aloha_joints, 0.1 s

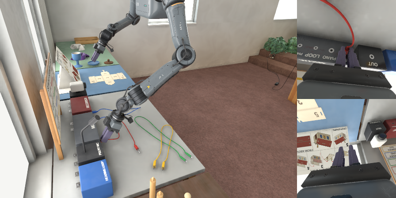R joints -23 50 -17 125 -15 -51 60, 376 -278 237, 57 6 -82, -9 100 1, 18. L joints -7 33 -9 73 -19 -24 38, 448 435 56, 54 0 -84, 0 100 0, 12. Torso joints 652. Base. Camera 533 1198 699, -34 -80 -49, -93 38 2
[-0.127, 0.579, -0.164, 1.273, -0.339, -0.417, 0.664, 0.13, -0.405, 0.872, -0.305, 2.179, -0.268, -0.897, 1.052, 0.19, 0.652, 0.000, 0.000, 0.000]

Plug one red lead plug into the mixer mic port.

[-0.130, 0.578, -0.165, 1.274, -0.331, -0.407, 0.660, 0.28, -0.406, 0.872, -0.305, 2.180, -0.266, -0.896, 1.050, 0.19, 0.652, 0.000, 0.000, 0.001]
